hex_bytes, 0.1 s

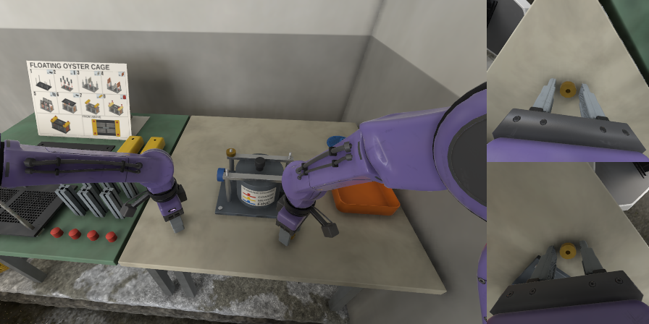R 127 540 305, 0 100 0, -66 0 -75, 46. L -194 540 344, 0 100 0, -52 0 85, 46. Base. Camera 557, 0 68 74, 100 0 0

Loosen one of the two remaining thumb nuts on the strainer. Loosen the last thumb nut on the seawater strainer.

7FD7FD7408027FF9008297E38017358028018FF828800800800
